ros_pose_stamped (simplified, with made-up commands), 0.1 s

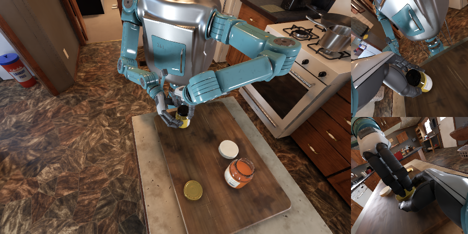R 443 242 64, -16 93 -34, 99 17 0, 52, tips 15 14 124, 21 80 125, 4 81 125. L 442 245 109, 1 1 -100, 51 86 1, 64, tips 16 -7 124, 21 -86 126, 4 -86 125. Camera 818 403 576, -55 -28 -79, -48 88 2
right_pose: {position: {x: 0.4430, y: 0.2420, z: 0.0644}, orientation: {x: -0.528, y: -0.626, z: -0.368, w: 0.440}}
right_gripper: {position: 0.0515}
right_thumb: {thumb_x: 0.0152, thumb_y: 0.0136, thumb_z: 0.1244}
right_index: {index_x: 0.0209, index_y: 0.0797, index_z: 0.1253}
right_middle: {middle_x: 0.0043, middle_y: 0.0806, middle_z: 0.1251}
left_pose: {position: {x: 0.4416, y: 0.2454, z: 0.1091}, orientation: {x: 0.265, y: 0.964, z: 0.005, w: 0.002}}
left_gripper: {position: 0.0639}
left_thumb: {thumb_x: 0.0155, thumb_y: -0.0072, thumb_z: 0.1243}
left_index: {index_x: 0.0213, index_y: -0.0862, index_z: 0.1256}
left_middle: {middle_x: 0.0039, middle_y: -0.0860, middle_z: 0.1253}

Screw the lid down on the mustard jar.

right_pose: {position: {x: 0.4424, y: 0.2423, z: 0.0645}, orientation: {x: -0.528, y: -0.626, z: -0.368, w: 0.439}}
right_gripper: {position: 0.0366}
right_thumb: {thumb_x: 0.0172, thumb_y: 0.0515, thumb_z: 0.1135}
right_index: {index_x: 0.0201, index_y: 0.0553, index_z: 0.1201}
right_middle: {middle_x: 0.0042, middle_y: 0.0664, middle_z: 0.1220}
left_pose: {position: {x: 0.4407, y: 0.2449, z: 0.1093}, orientation: {x: 0.031, y: 1.000, z: 0.001, w: 0.000}}
left_gripper: {position: 0.0644}
left_thumb: {thumb_x: 0.0161, thumb_y: -0.0070, thumb_z: 0.1243}
left_index: {index_x: 0.0213, index_y: -0.0871, index_z: 0.1255}
left_middle: {middle_x: 0.0040, middle_y: -0.0865, middle_z: 0.1253}
